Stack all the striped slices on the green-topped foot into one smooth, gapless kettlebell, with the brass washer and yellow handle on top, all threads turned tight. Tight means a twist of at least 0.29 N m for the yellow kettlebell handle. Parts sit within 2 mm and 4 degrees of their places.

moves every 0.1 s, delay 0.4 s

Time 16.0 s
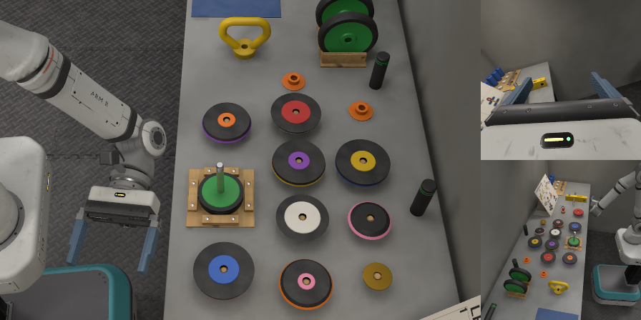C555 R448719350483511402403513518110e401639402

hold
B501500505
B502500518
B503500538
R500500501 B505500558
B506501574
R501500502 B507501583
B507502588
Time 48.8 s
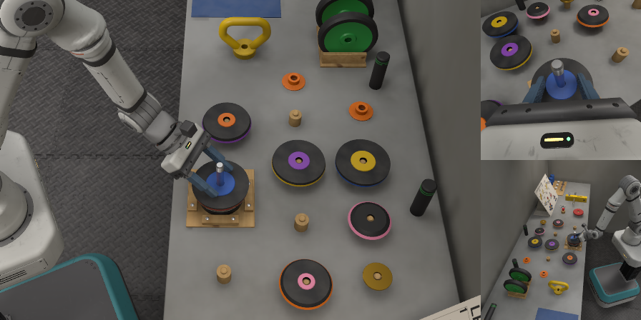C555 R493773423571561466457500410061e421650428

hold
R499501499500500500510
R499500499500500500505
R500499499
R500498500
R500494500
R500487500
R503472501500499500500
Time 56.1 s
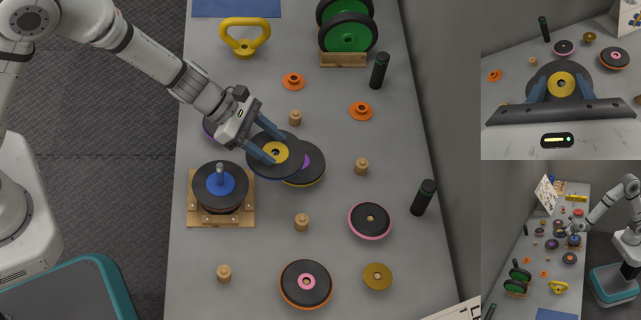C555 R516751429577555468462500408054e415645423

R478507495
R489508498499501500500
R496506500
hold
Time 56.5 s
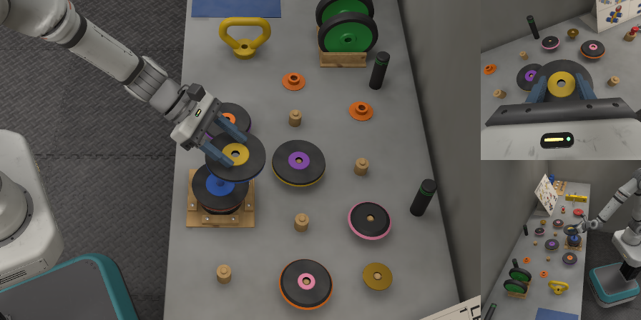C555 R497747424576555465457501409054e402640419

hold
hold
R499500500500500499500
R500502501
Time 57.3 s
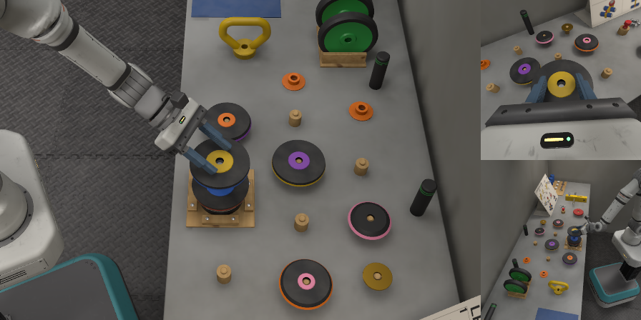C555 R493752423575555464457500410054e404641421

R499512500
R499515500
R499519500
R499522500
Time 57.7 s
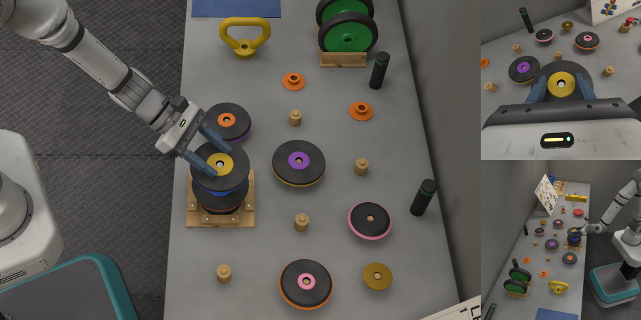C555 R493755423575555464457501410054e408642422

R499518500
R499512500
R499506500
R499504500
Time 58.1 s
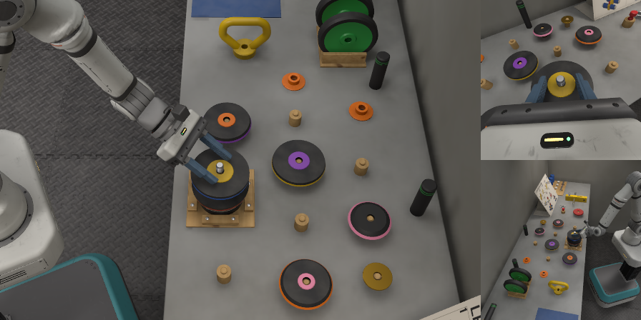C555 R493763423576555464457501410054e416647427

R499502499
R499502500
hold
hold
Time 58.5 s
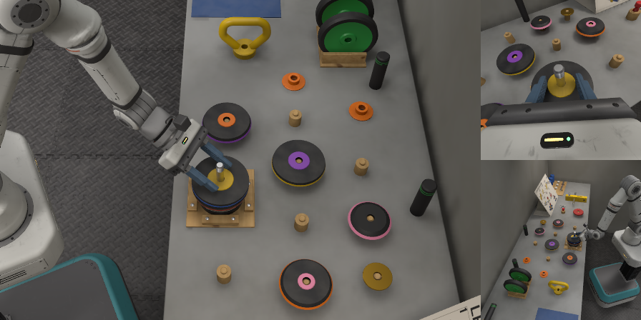C555 R493769423576555464457501410054e420650429

R499500500500500501510
R499499500500500501505
hold
R500498500
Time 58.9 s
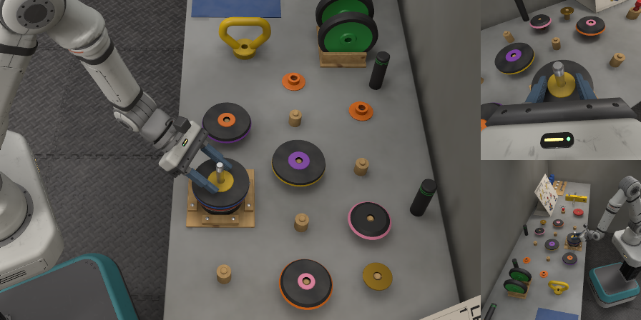C555 R493770423576554464457501410054e421650429

R500494499
R500487499501501500500
R501473500501502500500
R505462502500504500500
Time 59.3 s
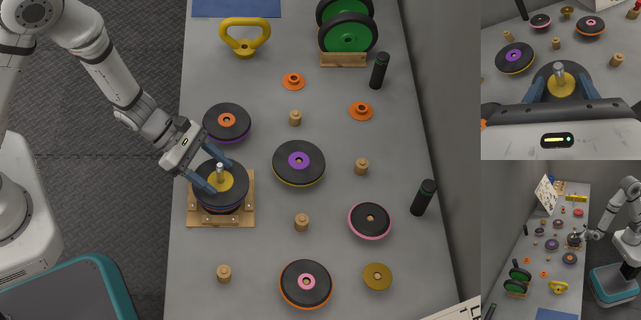C555 R493770423575555464457500410059e420650429

R511461505500505500500
R518469508500505500500
R527483511500505501500
R533497513500506501500
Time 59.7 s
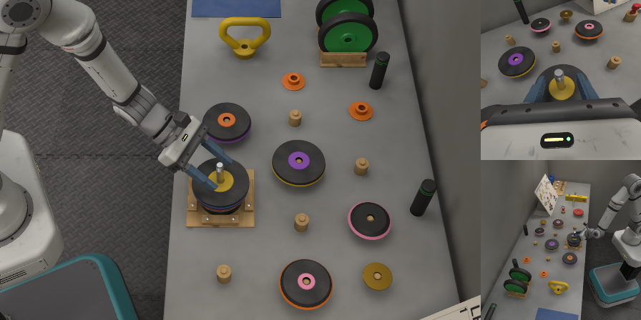C555 R493761423575555463455501411059e412644425

R538512515501507500500
R540521516501508500500
R540526516500508500500
R539527516500508500500
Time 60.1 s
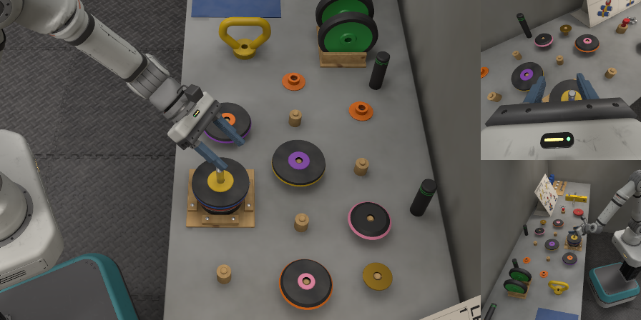C555 R502750427571556457448500415059e412645425

R539528516501508501500
R538527515501507501500
R532525512500505500500
R525522510500503499500
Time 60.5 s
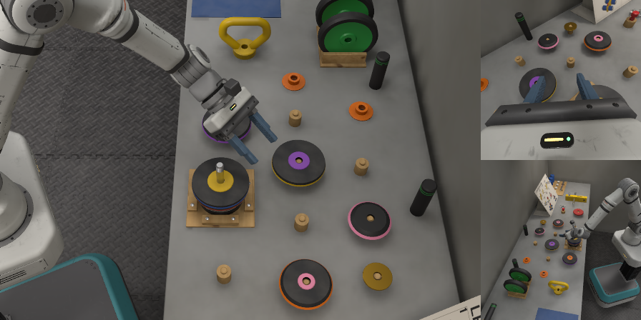C555 R519760434564557449438500422059e430658435

R514516506
R506511502
R501505500
hold
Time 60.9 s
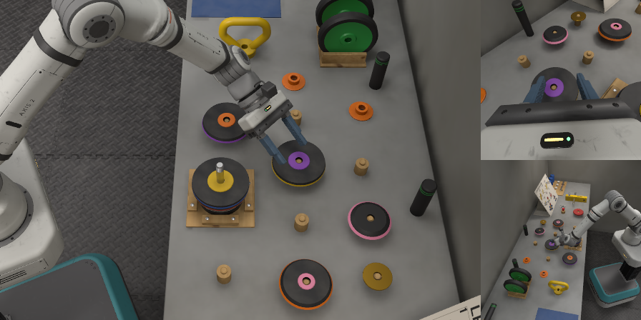C555 R533771440558558443430500428059e442673442

hold
hold
R499501500
R499503501500500501500
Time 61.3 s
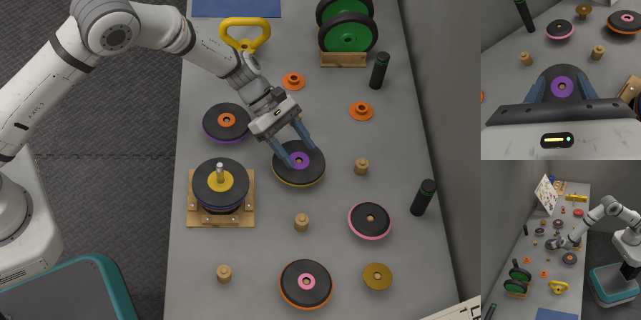C555 R536776442558558443430501429059e444676443

R498504501
R499504500
R499505499
R500505500
R500505500
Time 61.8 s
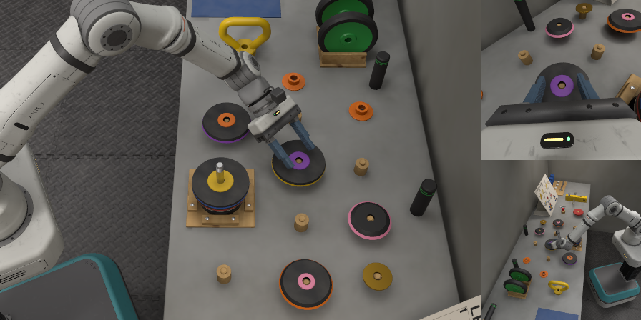C555 R536777442558558443430500429059e444676443

R500505500
R500500500
hold
hold
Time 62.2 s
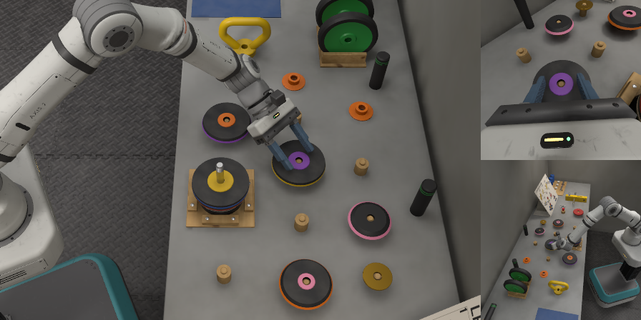C555 R536779442558558443430500428059e445677443

hold
hold
hold
R499500500501500500460
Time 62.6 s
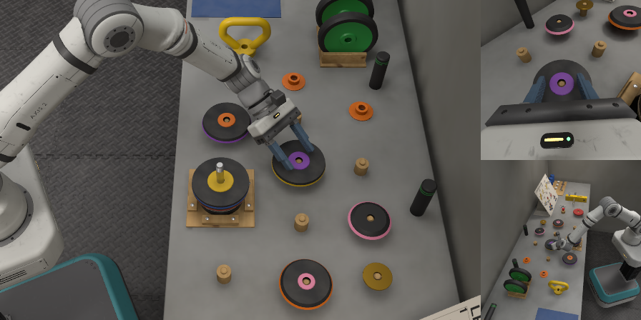C555 R536779442558558443430500429059e445677444

R499500500501500500460
R500501499500501500460
R501501499500501500460
R500501500500500500490
R500501500500500500490
R500500500500500500490
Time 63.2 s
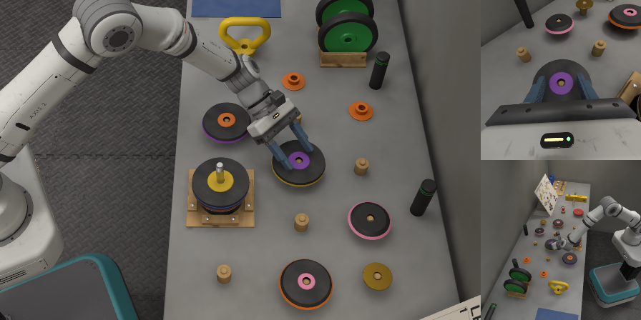C555 R535779442558559444430500429049e445677443

R500495500
R500487500
R498470499500498500500
R495456497500497499500
R485450494500495499500
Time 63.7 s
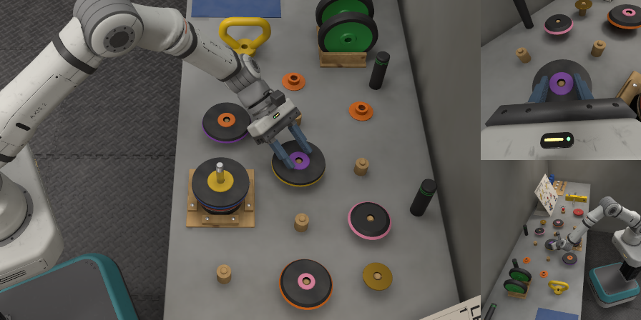C555 R535779442558559443429500429047e445677443

R474455490499494499500
R465462486499492499500
R459470484500491500500
R456477482500491500500
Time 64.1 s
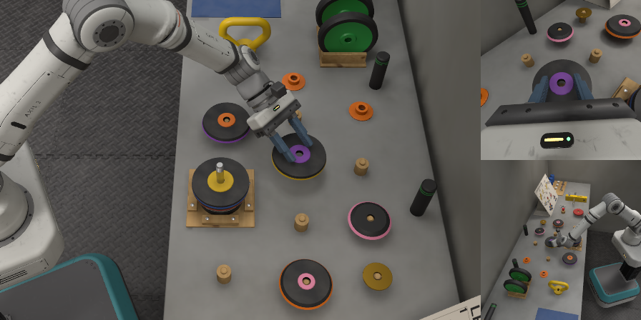C555 R534766441559559445432500427047e437666439

R454481481500491499500
R453485481499491500500
R454488482499492500500
R460495484500494500500
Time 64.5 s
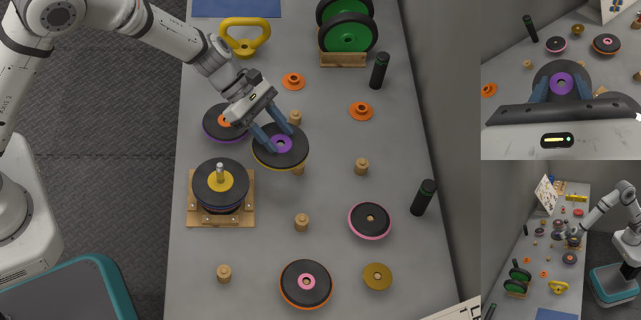C555 R519752435566559454442501419047e420650429

R467502487500496500500
R479507491499497500500
R490508496
R497505499
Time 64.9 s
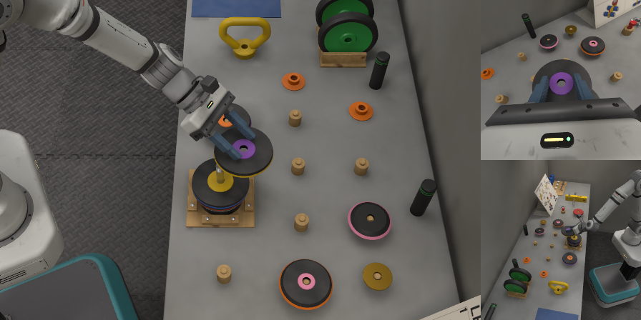C555 R500747426571559462453500412047e403640420

R499501500500500499500
hold
hold
R499500501
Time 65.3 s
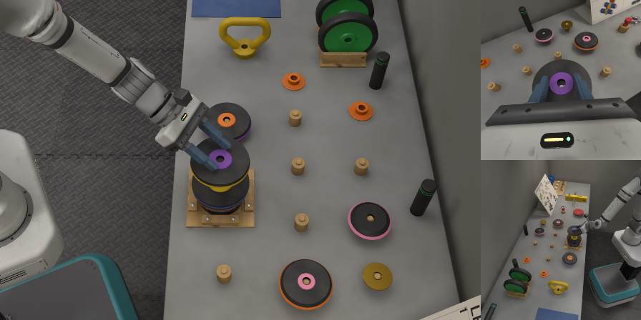C555 R493750423572559465456500410047e402640419

R499502502499500499500
R499504502
R499505501
R499507499
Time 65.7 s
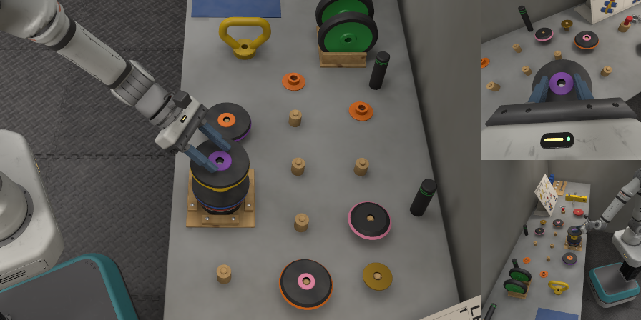C555 R493751423573559465456500410047e402640419

R499509499
R499512500
R499514501
R499517500
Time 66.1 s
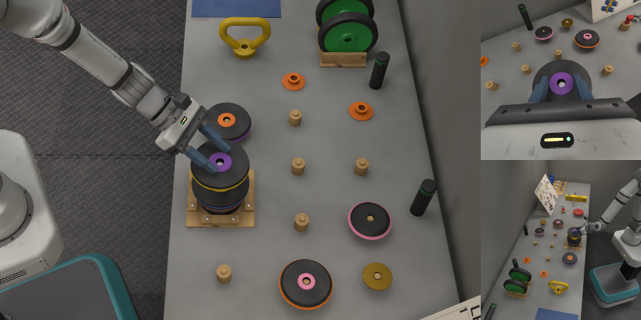C555 R492753424573558465457500410047e405641421

R499517500
R499514500
R499509500
R499505500
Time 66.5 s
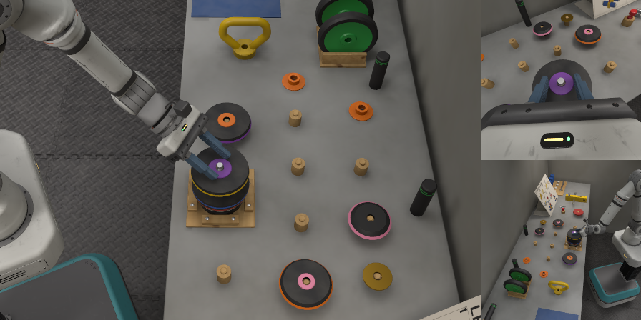C555 R493760424573558465457500410047e411644424

R499502499
R499501500
R499501500
R499500500
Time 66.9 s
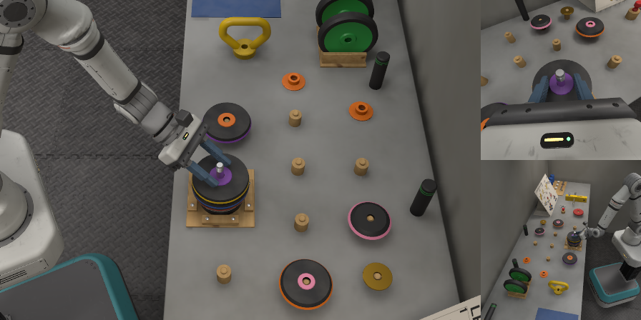C555 R493766424573558465457500410047e416647426

hold
hold
R499500500500500501510
R499500500500500501505
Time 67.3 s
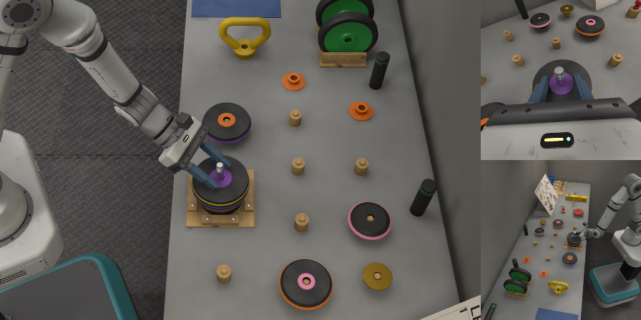C555 R493767423574558465457500410047e417648427

R499499500500500500500
R499498500
R500494500
R500487500
R500473502500499500500
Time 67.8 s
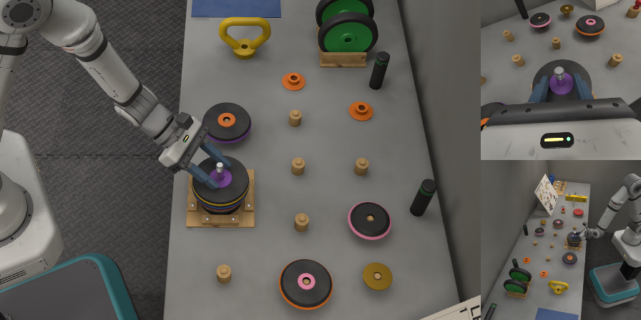C555 R492767423573558465457500410052e417647427

R501461505500498500500
R501461512501497500500
R502469519501497501500
R503485527500497501500
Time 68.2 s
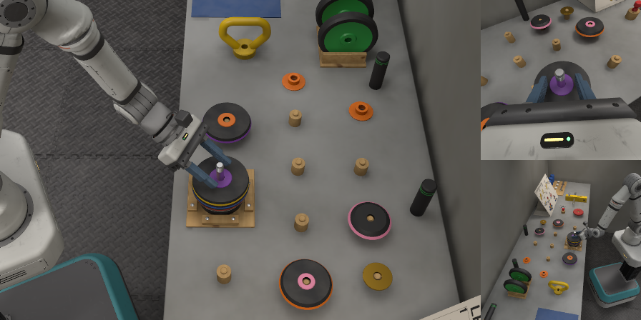C555 R492763424573558465457500410052e411644424

R503500535500496500500
R503515540500495500500
R504524543500495501500
R504529544500495501500
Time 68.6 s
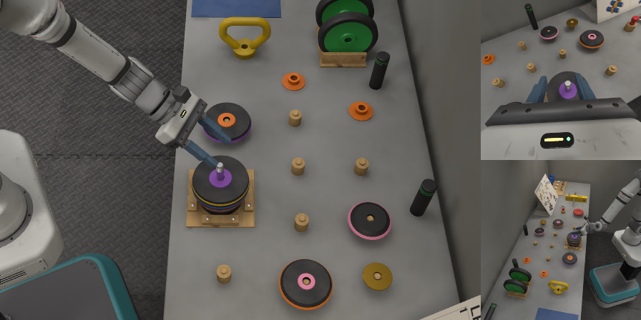C555 R493748430574559468460501408052e401640421

R503530544500495501500
R503531542501495500500
R503530540501495500500
R502528535501496501500
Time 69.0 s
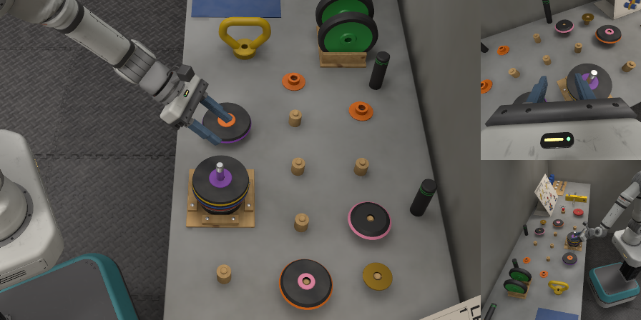C555 R494756447576560473467500406052e409645432

R502524527
R501518516500499500500
R500512507500499500500
R500505501
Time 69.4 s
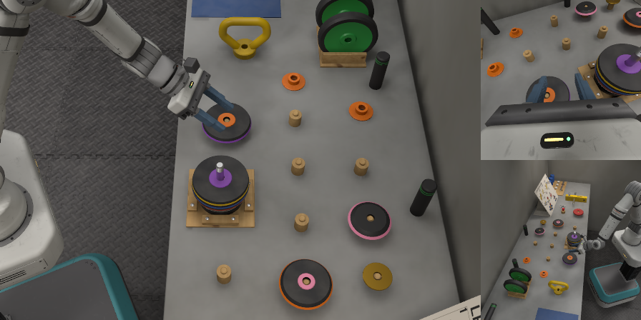C555 R495769465577560478473500404052e416654446

R500501499
hold
hold
R500500500
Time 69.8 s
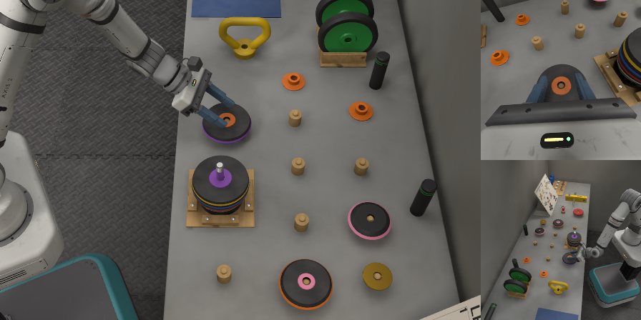C555 R495776471577560480475500403052e419659451

R500502500
R501504501
R501504501
R500504500
R500505500
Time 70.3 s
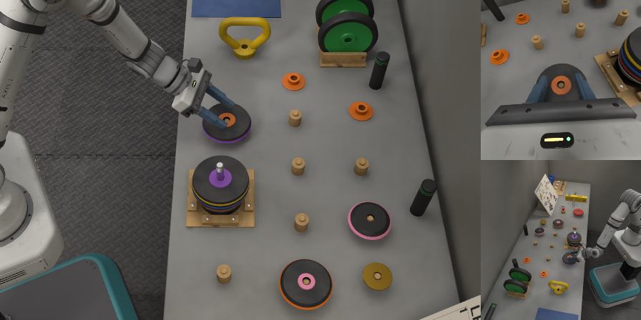C555 R495776471577561480475500403052e419659451

R500505500
R500503500
R500500500
hold
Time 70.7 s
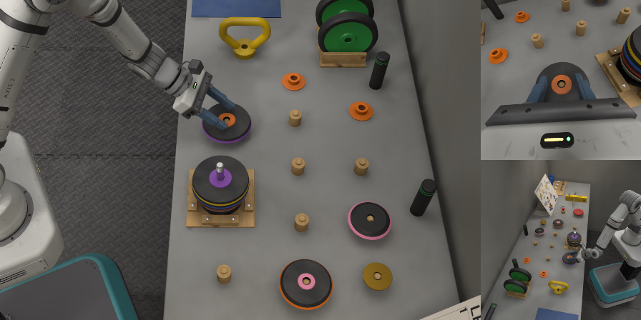C555 R495778471577561480475500403052e420660452

hold
hold
hold
hold
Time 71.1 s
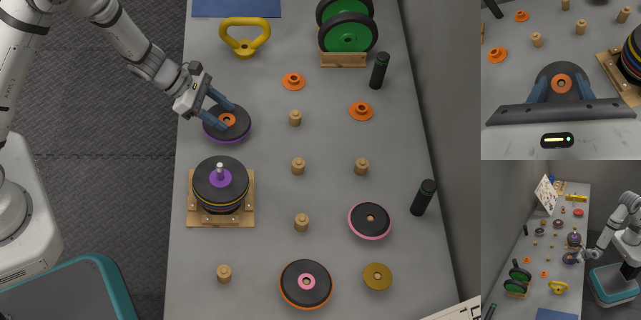C555 R495779471577560480475500403052e420660452

R500500500500500500460
R500501500500499500460
R500501500500499500460
R499501499500500500460
R500501500500501500490
R500501500501500501490
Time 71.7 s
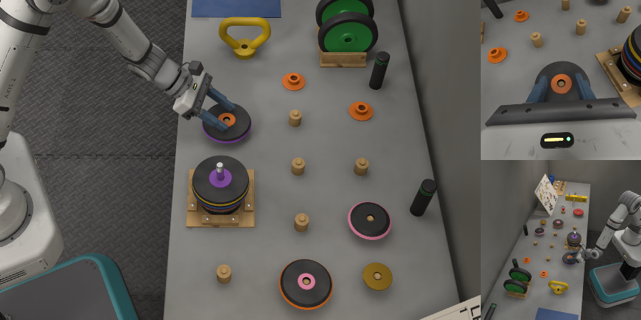C555 R495779471577560480475500403045e420660452

R500497500501500501490
R500491500
R500478499
R499462496500501499500
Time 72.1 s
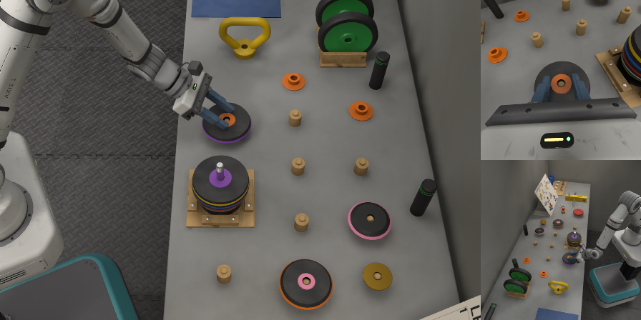C555 R495779471577561480475500403040e420660452

R498453489500502499500
R498453478500504499500
R497460467500505499500
R497468458500505499500
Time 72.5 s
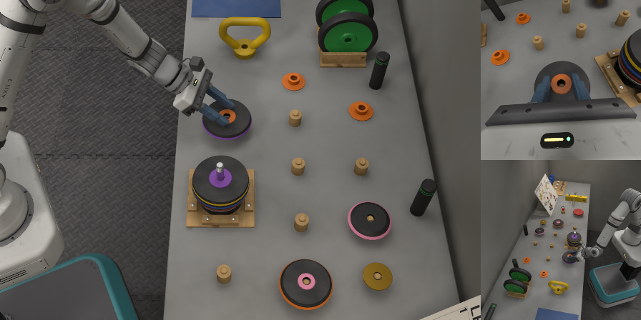C555 R495771471576562480475500403040e416655447

R496475453499506499500
R496480450499506499500
R495484449500506499500
R495486449500505499500
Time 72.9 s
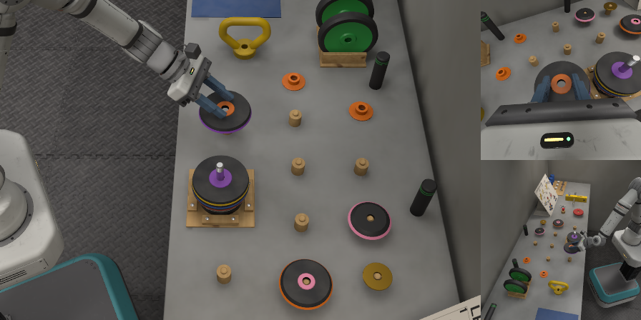C555 R494754457575561475468500405040e407645434

R496491454500505500500
R497499462500504500500
R497505473
R498508486499501499500
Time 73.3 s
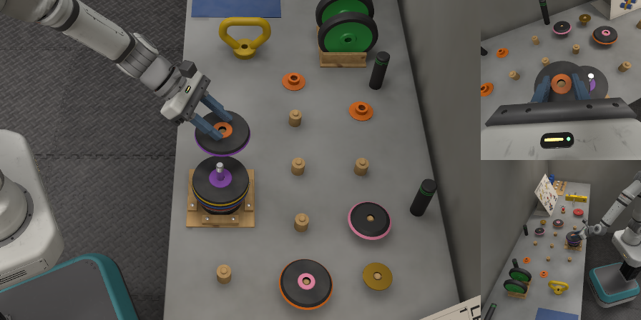C555 R493748436573561469461500408040e401640422

R498507495
R499503500500501500500
R499499500
hold
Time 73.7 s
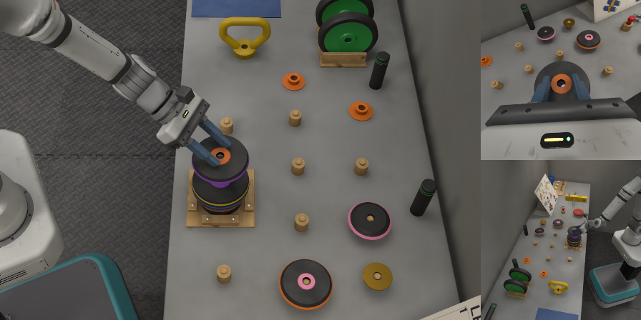C555 R493749423572561466457500410040e401639418

hold
R499500500499500499500
R499502500
R499505500
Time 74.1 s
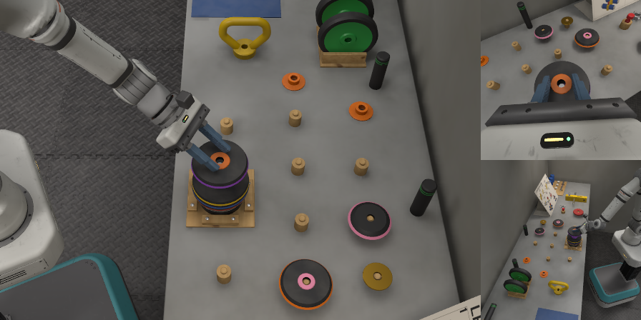C555 R493751423571561466457500410040e402640418

R499506500500500499500
R499507500
R499509500
R499512500
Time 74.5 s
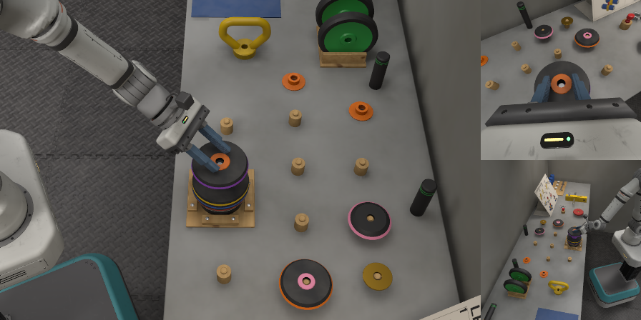C555 R493752423572561465457500410040e403640419

R499514500
R499514500
R499511500
R499508500
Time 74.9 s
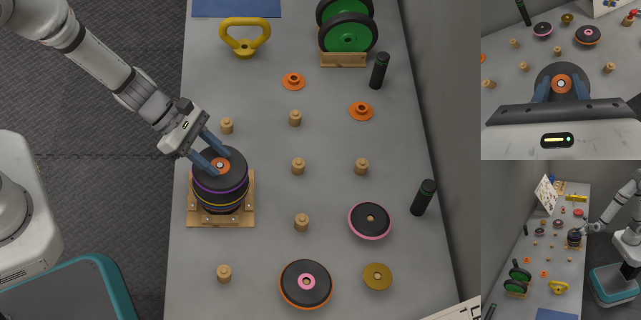C555 R493757423572560466457500410040e407642421

R499505500
R499503500
R499502500
hold
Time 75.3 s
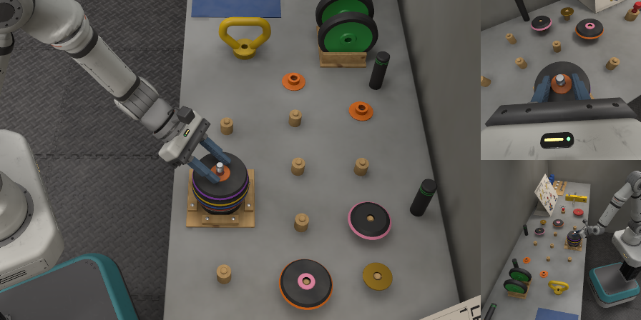C555 R493763423572560466457501410040e413645424

hold
R500500500500500500510
R500499500500500500505
hold
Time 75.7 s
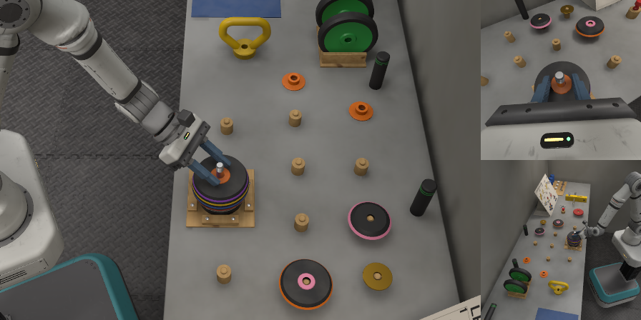C555 R493764423572560466457500410040e414645425

R500498500
R500494500
R500487499
R502475497500501500500
R505467493500503500500
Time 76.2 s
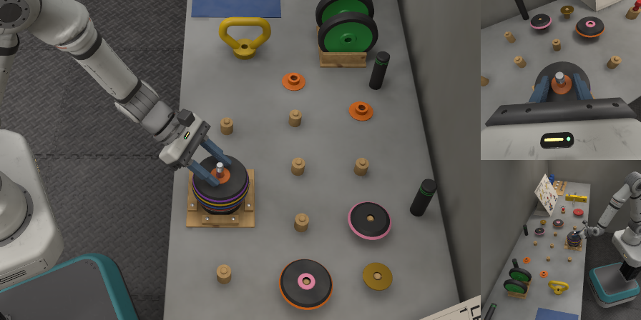C555 R493764423572560466457500410045e414645425

R510473486500503500500
R515486480500503500500
R523501472500505500500
R528511465499506499500
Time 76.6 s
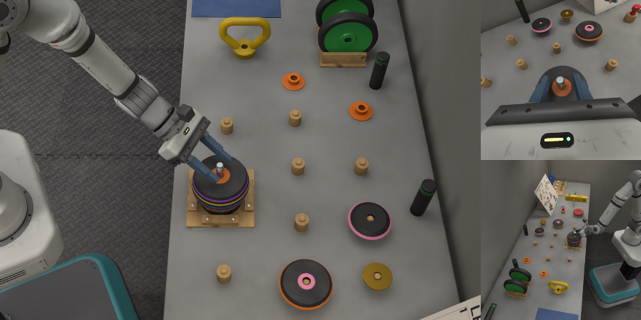C555 R494756422572560465456500410045e406641420

R530517461499507499500
R530518460500508499500
R531518460500508499500
R531517460499507499500
